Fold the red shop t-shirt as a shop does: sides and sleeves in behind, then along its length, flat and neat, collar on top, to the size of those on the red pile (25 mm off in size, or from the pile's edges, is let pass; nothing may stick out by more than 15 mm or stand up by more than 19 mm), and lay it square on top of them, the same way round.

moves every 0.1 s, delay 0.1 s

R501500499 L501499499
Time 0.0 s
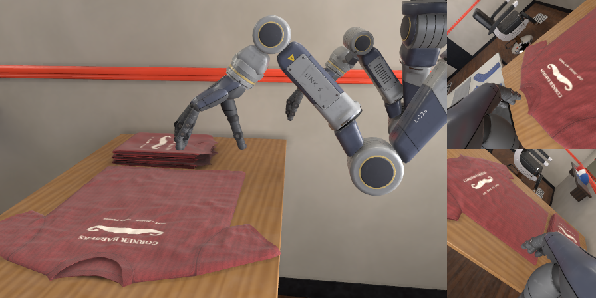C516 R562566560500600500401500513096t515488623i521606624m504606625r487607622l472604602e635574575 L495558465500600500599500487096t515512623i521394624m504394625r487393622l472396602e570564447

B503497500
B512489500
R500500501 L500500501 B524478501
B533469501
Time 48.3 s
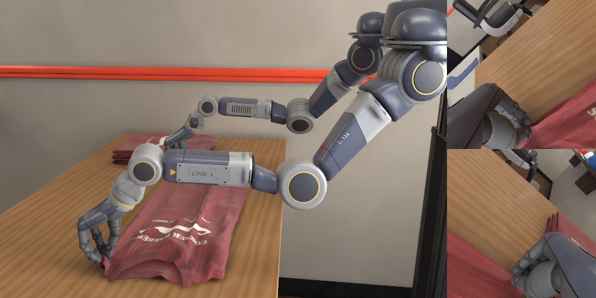C516 R459620616500600501401500516000t516538625i521551626m503548625r487547622l473548609e564575611 L436620467501600500599499484000t515464625i522450626m504449626r487452622l472451609e538577459

Rt503530485i498481491m501493496 L499503500
Rt502523491i498485494m501495498
Rt501519493i499487495m501496498
hold
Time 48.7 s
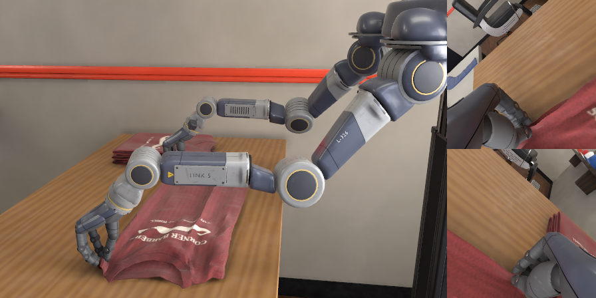C516 R459620616500600501401499516000t515538625i521551626m504549625r487547622l473548609e563575610 L435621467501600500599499484000t515464625i522450626m504449626r487452622l472451609e538576459

hold
R501500500
hold
Rt501519493i497489495l499501500 Lt505463481i497522489
R500499500t500510496i498497498m500503499r499507501l497506501 L500499500t503475489i498511495m500503497r500494501l499494501
R499499500499500500500t499495499i499511501m500515501r499515501l497516501 L499499500t501498498i499491501m500489500r499484501l498485502
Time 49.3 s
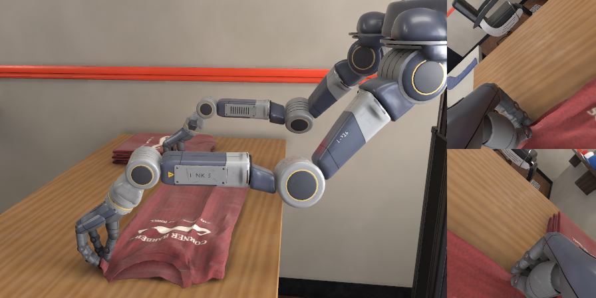C516 R459621616500600501401499516000t515537625i522550625m504549625r487548622l473549609e563575610 L435621467501600500599499484000t515464625i521449626m504448626r487451622l472450609e538576459

R498499500t500486499i500520500m500519500r500518500l498521500 L498499500t500513500i500481500m500482500r500478500l500480501
R498499499t500484500i499519500m500514500r500517499l500517500 L498498500t500517500i500482500m500484499r500482500
R498499499t500488500i499514499m500510500r501511499l501511499 L498498500t499517500i500485498m500489499r501490499
R498499499t500496500i499505499l501507499 L498499501t500506500i500495499m500496500l501495499
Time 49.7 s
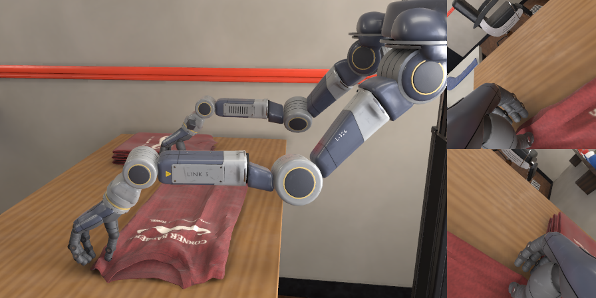C516 R457620616500600500401500516031t515523624i521570626m504568625r487569622l472571610e562574610 L434621467500600500599499484032t515477624i521430626m504430625r487429622l472430610e537575459

R498499499l501503499 L498499501
R498499499r500501500l500501500 L498498500500499501500
R498498499 L498498500t500499500
R498498499 L498498501
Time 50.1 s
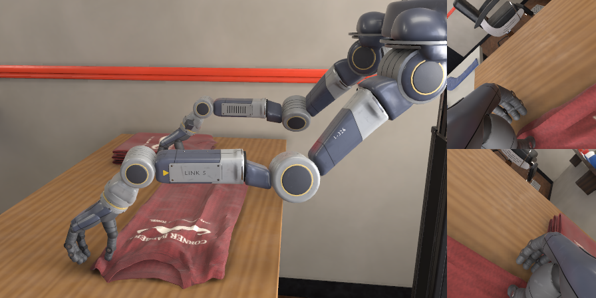C516 R456620616500600500401500516034t515522624i521571625m504571625r487571622l472574609e560573610 L432620467500600500599500485034t515478624i521429625m504429626r488428622l472427609e536574460

R499499499
R499499499 L500499500
hold
hold
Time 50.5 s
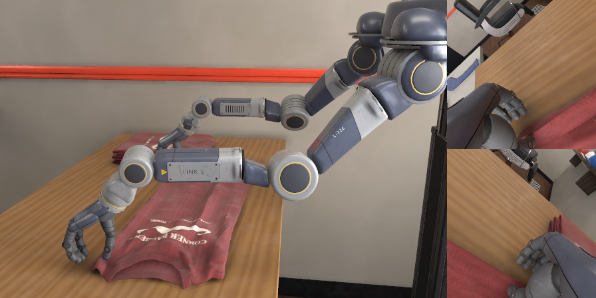C516 R455620616500600500401500516034t515522624i521571625m504571625r487571622l472574609e559573609 L431620468500600500599500484034t515478624i521429625m504429626r488428622l472427609e535573460

R502498499t500499500i500501500m500502500r500502500l500501500 L501498500t500501500i500499500m500499500r500499500l500498500
R501491499t500493500i500506500m500507500r500507500l500506500 L501491500501500500500t500506500i500494500m500494500r500493500l500493500
R500484499500500499500 L500483500
R500478498t500495500e495490505 L500477499t500505500
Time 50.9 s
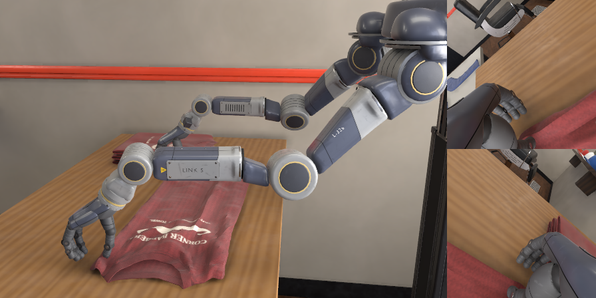C516 R455616615500600500401500516045t515517624i521577625m504577625r487578622l473579609e559572610 L431616468500600501599500484044t515483624i521423625m504423626r488422622l472421609e534572460

R501475497l500502500 L501475499500501500500i500498500r500499500
R502474497500502500500 L502474500500502500500
R504474495500503500500 L504474501500503500500
R508474494500504500500 L506474501500504500500
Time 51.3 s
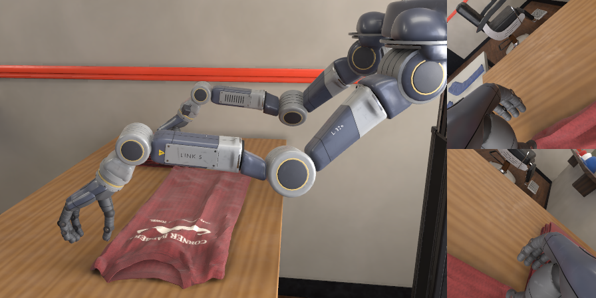C516 R456605614500600500402500519047t515516624i521577625m504578625r487578622l473580609e558569612 L432605468500600500598500481046t515484624i521422625m504423626r488422622l472420609e533570459

R512473493500504500500 L509473501500504500500
R517473492500504500500 L513472502500504500500
R522473491499504500500 L517473502500504500500
R527474489500505499500 L520475503500505499500
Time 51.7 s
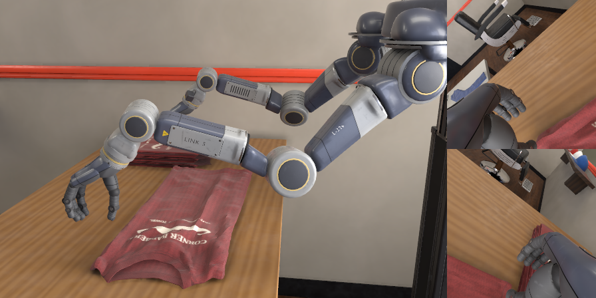C516 R462594611500600500403500524047t515516624i521577625m504578625r487578622l473580609e561570614 L436594469499600500597501476046t515484624i521422625m504423626r488422622l472420609e534571457

R531476488500505499500e510504506 L523476504500505499500
R535479487500504500500 L526478504500504500500
R538481487500504500500 L528481505500504500500e507507494
R539484487500503499500 L529484505501504499500
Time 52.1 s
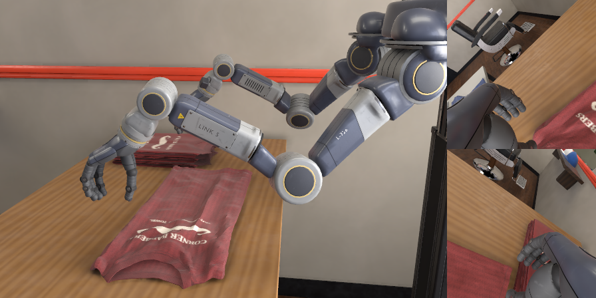C516 R479584605499600500405499532047t515516624i521577625m504578625r487578622l473580609e567574615 L449584471500600500595500468046t515484624i521422625m504423626r488422622l472420609e537574456

R539486487500503499500 L529486504501504499500
R539489487499503499500 L528490504500504500500
R537492488499503499500 L526492504500503500500
R532494490500502499500e510506500 L523494504500502499500
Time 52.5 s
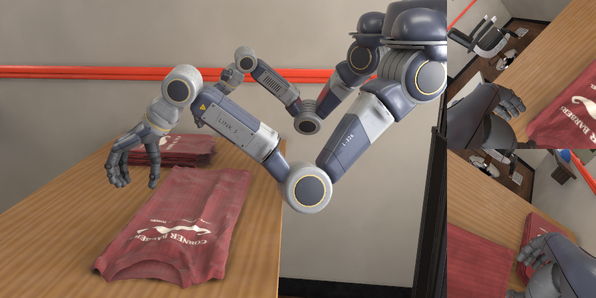C516 R493580600499600499407500536047t515516624i521577625m504578625r487578622l473580609e573579614 L459580473499600501593501464046t515484624i521422625m504423626r488422622l472420609e541579455

R526496492500502499500 L519495504500502499500
R515499495 L511498502
R505500498 L504500500
hold
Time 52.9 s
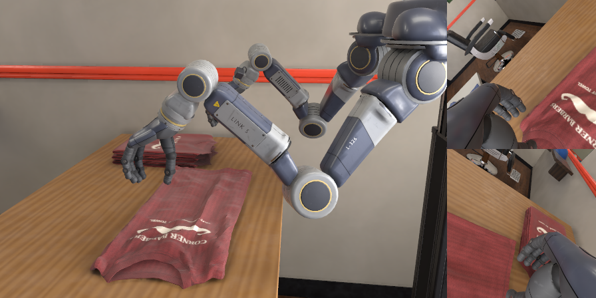C516 R500579598500600499407500538047t515516624i521577625m504578625r487578622l473580609e575581614 L464579474500600500593500462046t515484624i521422625m504423626r488422622l472420609e543580455

hold
R501499500 L501499500 B500500499
B500503493
B500509482
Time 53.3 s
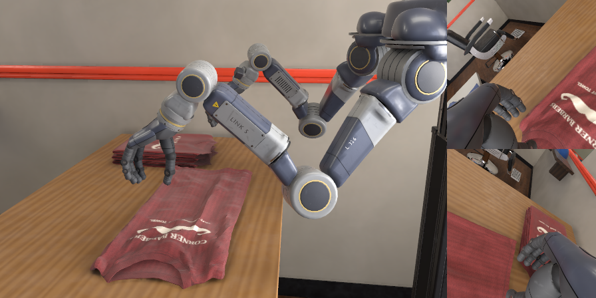C516 R501579599500600499408501538047t515516624i521577625m504578625r487578622l473580609e576580614 L464579474500600500592500462046t515484624i521422625m504423626r488422622l472420609e542580455

B501515468
B502521456
B502526446
B502530438
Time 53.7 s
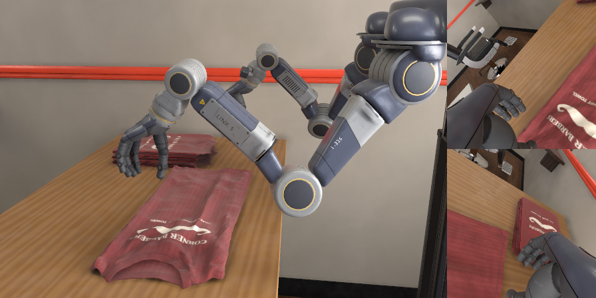C516 R510579605500600499413501550047t515516624i521577625m504578625r487578622l473580609e587580610 L458579486500600500587500450046t515484624i521422625m504423626r488422622l472420609e533580457

B503533431
B503535427
B503535426
B503534427
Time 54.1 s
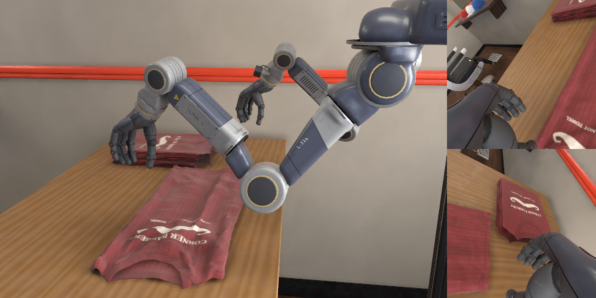C516 R527579611500600499426501568047t515516624i521577625m504578625r487578622l473580609e604580601 L451579507501600500574500433046t515484624i521422625m504423626r488422622l472420609e518580462

B503533430
B503530435
B502526444
B502522454
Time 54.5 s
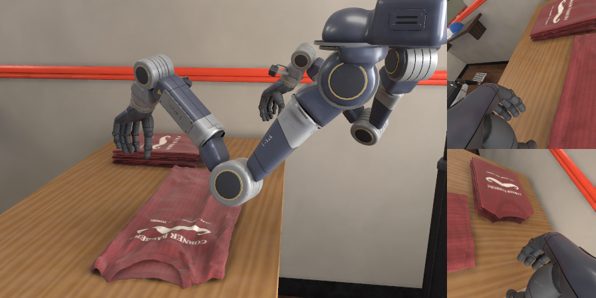C516 R544579614500600499441501581047t515516624i521577625m504578625r487578622l473580609e617580589 L448579527501600500559500419046t515484624i521422625m504423626r488422622l472420609e506580471

B501517465
B501511477
B500504490
hold
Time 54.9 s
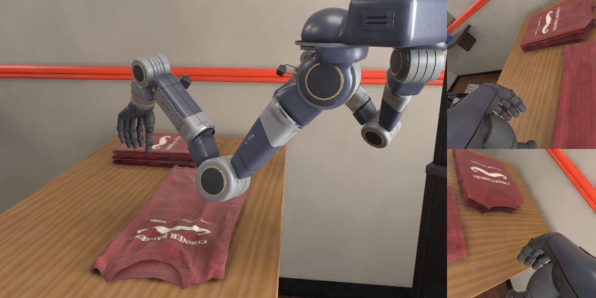C516 R551579615500600499447500585047t515516624i521577625m504578625r487578622l473580609e621580584 L448579535501600500553500415046t515484624i521422625m504423626r488422622l472420609e501580474

hold
hold
hold
hold
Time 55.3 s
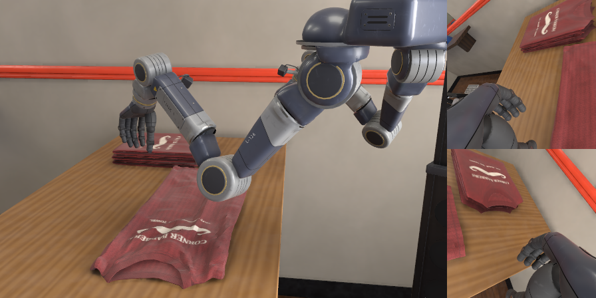C516 R551579615500600499447501585047t515516624i521577625m504578625r487578622l473580609e622580584 L449579535501600500553500415046t515484624i521422625m504423626r488422622l472420609e501580474

R495499489500501500500 L501500499500501500500
R489500479500503500500 L502499500500503500500
R485500473500504500500 L502499501500504500500
R484500470500504500500 L502500501500504500500
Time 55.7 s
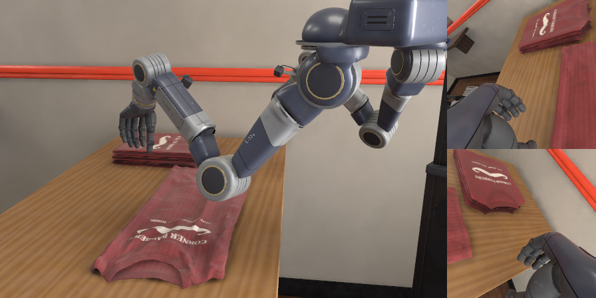C516 R547579608500600499451501587047t515516624i521577625m504578625r487578622l473580609e617581583 L449579536501600500550500413046t515484624i521422625m504423626r488422622l472420609e501580474

R482501467500504500500 L503501501500504500500
R480501464500505500500 L503501501500505500500
R479501463500505501500e475493501 L503501501500505500500
R478501462500505501500e482472522 L503502501501505500500
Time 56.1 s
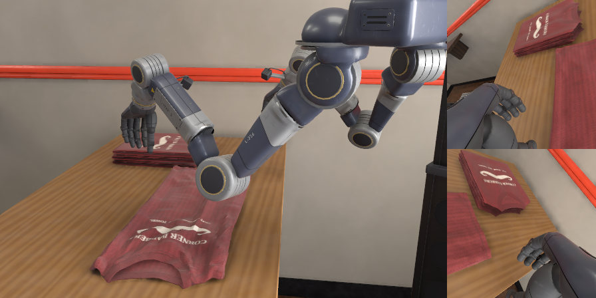C516 R538579592499600499457500590047t515516624i521577625m504578625r487578622l473580609e607580583 L450580537501600500543499410046t515484624i521422625m504423626r488422622l472420609e501580474

R478503461500505500500e482450538 L504503501501506500500
R480505461500507500500e474443534 L504504501500506500500
R480506461499507500500e464448519 L503505502500507500500
R478506461499507500500e458456505 L503506502500507500500
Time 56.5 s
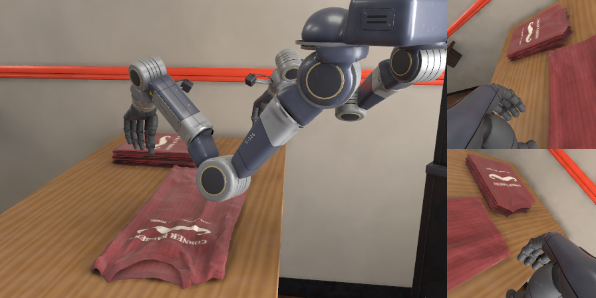C516 R528582575499600500465500594047t515516624i521577625m504578625r487578622l473580609e595558595 L451582538501600500534500406046t515484624i521422625m504423626r488422622l472420609e501580474

R478506461499508501500e457464494 L503506501500507500500
R479507462499508501500e458472485 L503507501500507501500
R480509464500507501500e461481480 L504508501500507501500
R481510465500507501500e464487476 L504510501500508500500
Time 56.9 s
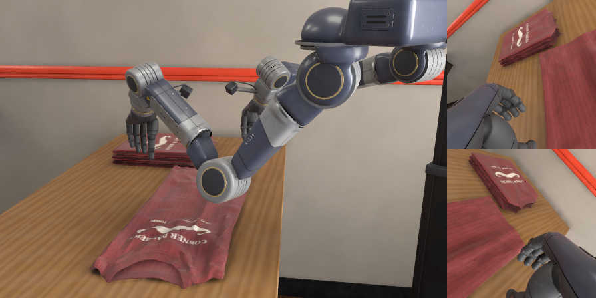C516 R518585559498600500476499597047t515516624i521577625m504578625r487578622l473580609e576545590 L452585538500600500524500403046t515484624i521422625m504423626r488422622l472420609e502581473

R483510468499508501500e468493473 L503511501500508500500
R484511470499508500500e473495474 L503511502500507500500
R486512473500507500500e476493475 L503512502500507500500
R487513476500507501500e478489476 L503512501501508500500
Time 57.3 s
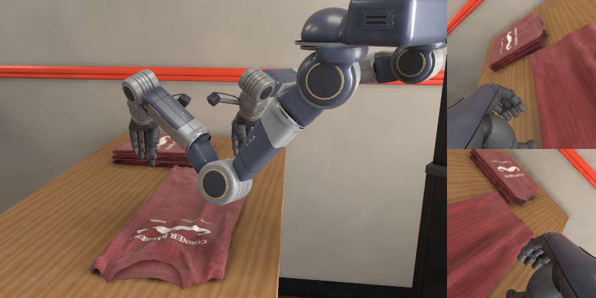C516 R510591545498600500488500599047t515516624i521577625m504578625r487578622l473580609e563542578 L453591539500600500512500401046t515484624i521422625m504423626r488422622l472420609e502581472

R489514479500507501500e481489477 L503513501500508500500
R490513481500507501500e484492478 L503514501500507500500
R492514484500507501500e487493480 L503514501500507500500
R494514487500507501500e488495480 L502514501500507500500
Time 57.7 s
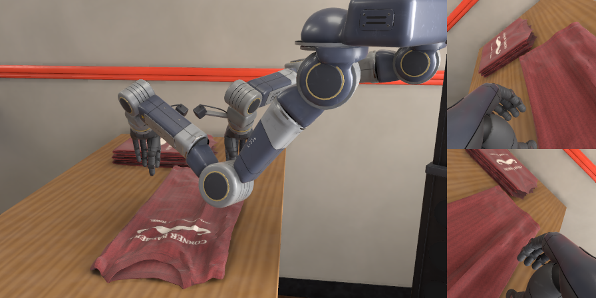C516 R505597537497600501499499600047t515516624i521577625m504578625r487578622l473580609e556538568 L454597539501600500501500400046t515484624i521422625m504423626r488422622l472420609e503582472

R495514490500507500500e491496483 L502514501500507501500
R496514492499507500500e493501485 L502514500500507501500
R498514494499506501500 L502513500500506500500
R500514495500505501500 L502513500500505500500
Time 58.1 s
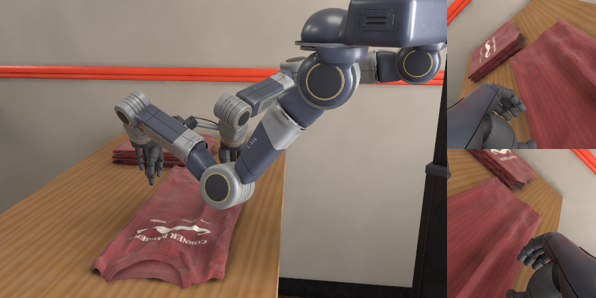C516 R503604533497600500509500600047t515516624i521577625m504578625r487578622l473580609e553538561 L454604540500600500491500400046t515484624i521422625m504423626r488422622l472420609e504583471

R500513498500505500500 L502513500500505500500
R501514499500504500500 L501514500500504500500
R501516500 L501516500
R501518500 L502518500
